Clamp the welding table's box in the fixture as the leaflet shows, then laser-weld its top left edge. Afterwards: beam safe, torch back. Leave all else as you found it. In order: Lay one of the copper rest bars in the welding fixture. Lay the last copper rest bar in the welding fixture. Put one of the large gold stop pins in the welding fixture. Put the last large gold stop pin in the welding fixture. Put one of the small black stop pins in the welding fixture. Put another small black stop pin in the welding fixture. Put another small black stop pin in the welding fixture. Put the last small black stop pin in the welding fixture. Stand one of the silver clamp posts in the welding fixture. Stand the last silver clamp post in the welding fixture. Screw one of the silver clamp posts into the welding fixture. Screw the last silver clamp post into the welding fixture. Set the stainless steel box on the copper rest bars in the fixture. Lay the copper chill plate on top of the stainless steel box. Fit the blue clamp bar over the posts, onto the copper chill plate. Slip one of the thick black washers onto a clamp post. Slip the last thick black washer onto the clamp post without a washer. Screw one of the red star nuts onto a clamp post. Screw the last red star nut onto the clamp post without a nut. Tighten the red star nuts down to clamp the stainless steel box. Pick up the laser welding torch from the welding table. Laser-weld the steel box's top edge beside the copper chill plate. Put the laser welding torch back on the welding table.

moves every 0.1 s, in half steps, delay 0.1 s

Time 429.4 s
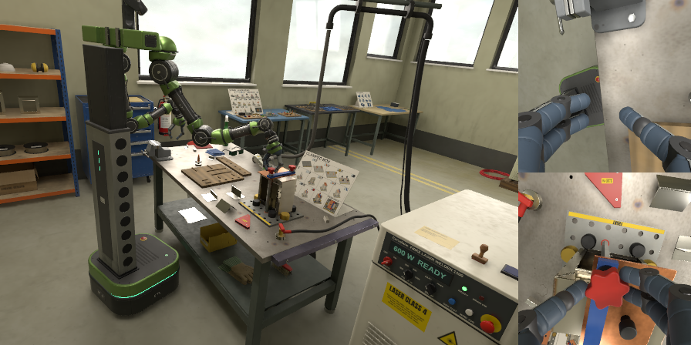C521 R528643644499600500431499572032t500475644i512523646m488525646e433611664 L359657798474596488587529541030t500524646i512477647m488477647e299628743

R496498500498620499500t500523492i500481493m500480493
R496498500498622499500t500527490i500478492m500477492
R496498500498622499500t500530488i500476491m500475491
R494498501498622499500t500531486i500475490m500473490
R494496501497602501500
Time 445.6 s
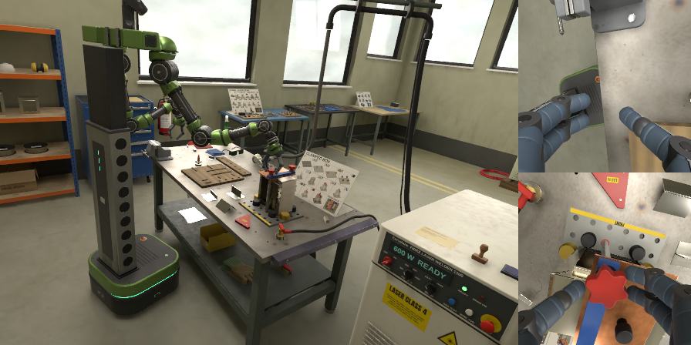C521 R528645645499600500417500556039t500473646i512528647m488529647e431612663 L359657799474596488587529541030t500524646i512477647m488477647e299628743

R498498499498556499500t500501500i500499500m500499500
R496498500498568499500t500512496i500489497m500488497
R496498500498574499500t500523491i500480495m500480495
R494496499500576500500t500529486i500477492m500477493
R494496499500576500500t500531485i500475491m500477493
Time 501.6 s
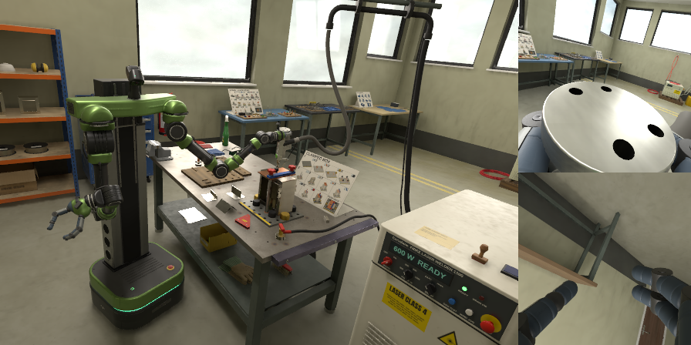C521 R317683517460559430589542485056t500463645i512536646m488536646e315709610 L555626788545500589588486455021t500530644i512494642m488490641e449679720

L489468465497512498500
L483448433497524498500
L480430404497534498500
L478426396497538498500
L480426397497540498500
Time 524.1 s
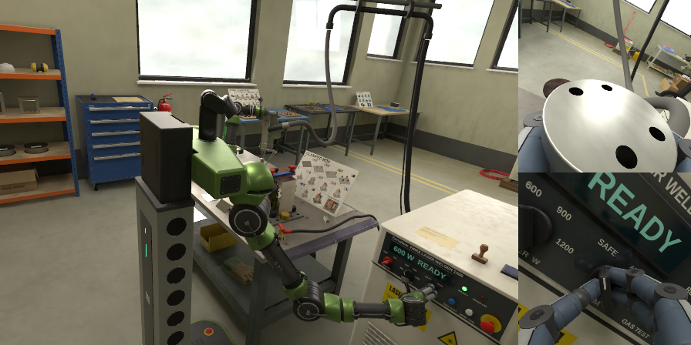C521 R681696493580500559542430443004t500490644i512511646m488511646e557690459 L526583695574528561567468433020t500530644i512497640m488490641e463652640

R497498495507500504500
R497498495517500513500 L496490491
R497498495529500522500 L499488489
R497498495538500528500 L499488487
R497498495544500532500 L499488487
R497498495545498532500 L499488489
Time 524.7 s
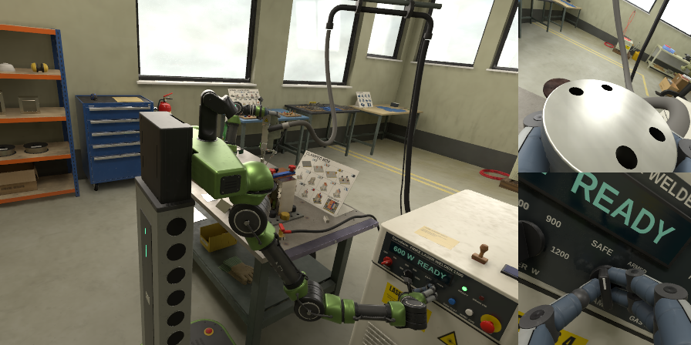C521 R681696493581500559551449431003t500490644i512511646m488511646e559689458 L527583694574529561567468433020t500530644i512497640m488490641e463652640

R497500495545498532500
R497500495544498532500 L498490493
R497500495535500525500
L496492493
R497500495
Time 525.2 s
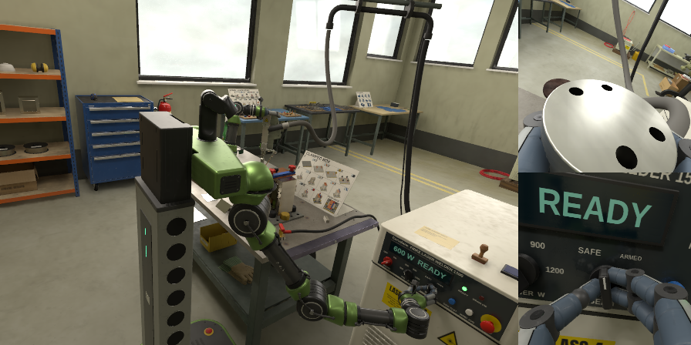C521 R681696493581500559558480421003t500490644i512511646m488511646e560688457 L527583694574528561567468433020t500530644i512497640m488490641e463652640

hold
hold
hold
R497500495540498531500 L500490494
R497500495578498559500 L501490494
R497500495609498581500t500529482i500476487m500476487 L503490495
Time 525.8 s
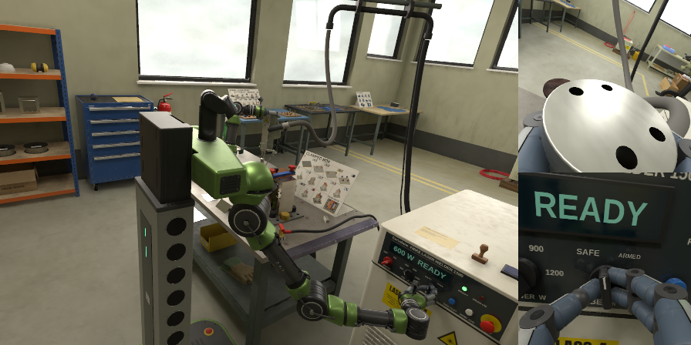C521 R681696493581500559559493420003t500490644i512511646m488511646e561687457 L527583694574529561567468433020t500530644i512497640m488490641e463652640

R497500497615500583500 L503490495
R497502497592500567500 L501490496
R495502497565500545500 L501490496
R494500499533498523500 L501490496
R494500499 L503490497
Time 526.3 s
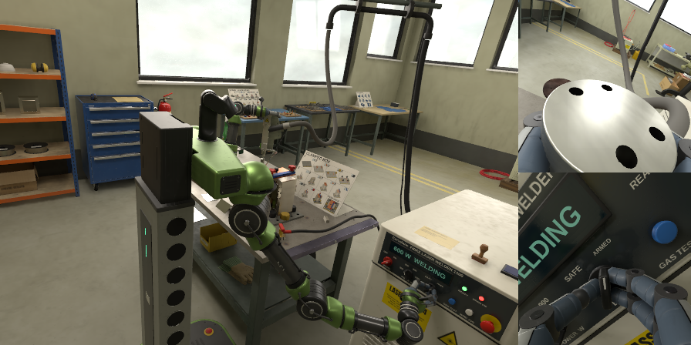C521 R681696492581500559544568441003t500490644i512511646m488511646e560689458 L528583695574529561567469433019t500530644i512497640m488490641e464652640

L503488497
R494500499502500500500 L503488497
L501488496
L501490496
L501490496
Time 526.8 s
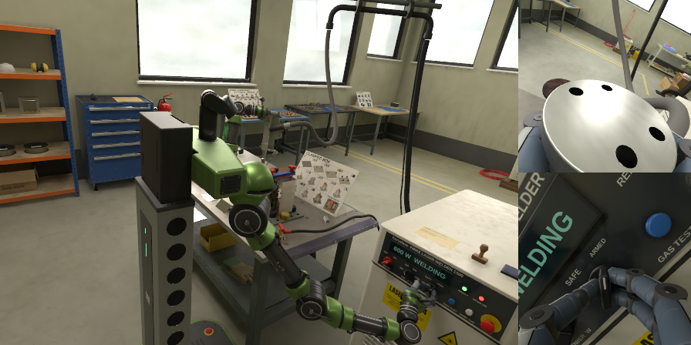C521 R681696492581500559542571443003t500490644i512511646m488511646e559689458 L529583695574529561567469433019t500530644i512497640m488490641e464651640

L503488497
L503488497
L503488497
L503490497
L503490497
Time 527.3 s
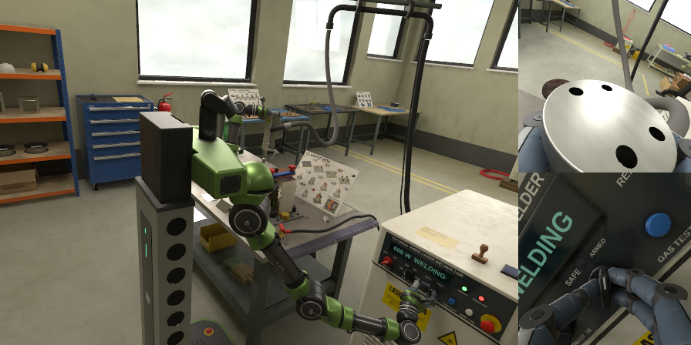C521 R681696492581500559542571443003t500490644i512511646m488511646e559689458 L530583696574529561567469433019t500530644i512497640m488490641e465651640

hold
L501488496
L501488496
R494500499498498500500 L503488497
R494500499491498494500 L503490497
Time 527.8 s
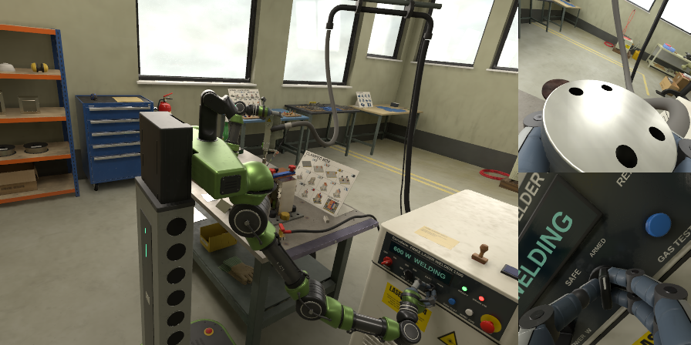C521 R681696492581500559542571443003t500490644i512511646m488511646e559689458 L531583697574529561567469433020t500530644i512497640m488490641e466650640

R494500499478500482500 L503488497
R494500499444500459500 L503488497
R494500499413500437500 L501488496
R494500499389498418500t500528483i500475487m500476487 L499490496
R494500499387498418500
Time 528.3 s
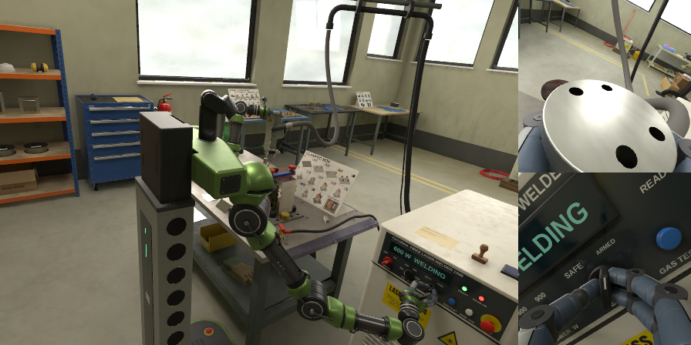C521 R681696492581500559555536425003t500490644i512511646m488511646e561687457 L532583698574529561567469433020t500530644i512497640m488490641e466650640

R497500497418498440500
R497500497455498468500
hold
hold
R497500495500500500500
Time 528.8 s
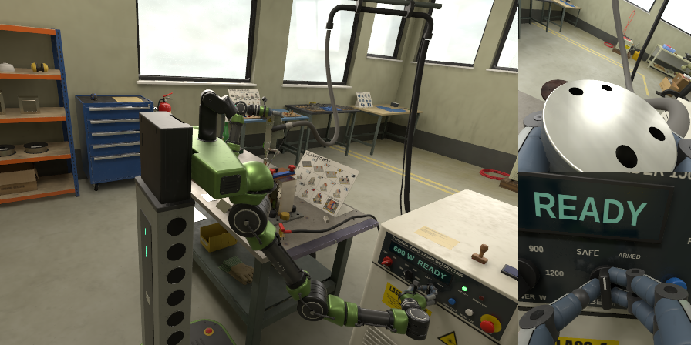C521 R681696493580500560559481421003t500490644i512511646m488511646e561688457 L532583698574529561567468433019t500530644i512497640m488490641e466650640

hold
R497500495523500516500 L500490494
R497500497559500544500
R497500497594500569500 L501490496
R497500497615500585500 L501490496
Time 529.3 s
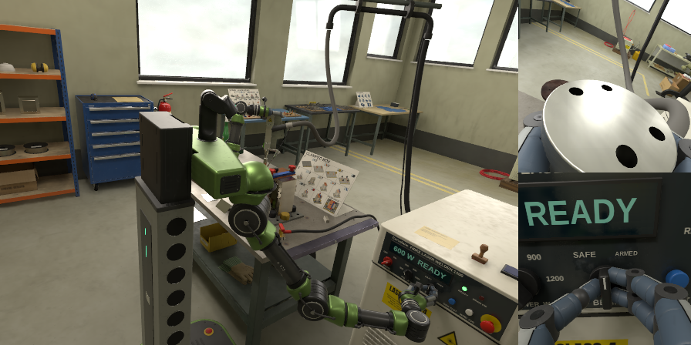C521 R681696493581500559559512420003t500490644i512511646m488511646e561687457 L532584698574529561567469433019t500530644i512497640m488490641e466650640

R497500497606498577500 L503490497
R495502497580498558500 L503490497
R495500497547498535500 L503490497
R494500499523500516500 L503488497
L503488497
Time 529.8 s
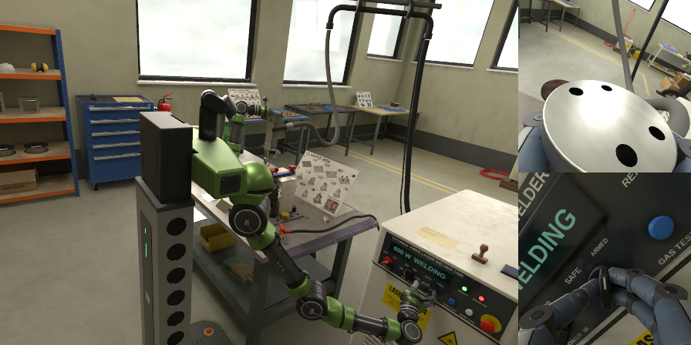C521 R681696492580500560543570442003t500490644i512511646m488511646e560688458 L533584699574529561567469433019t500530644i512496641m488490641e467649640

L503488497
L503490497
L501490496
L501490496
L502490499
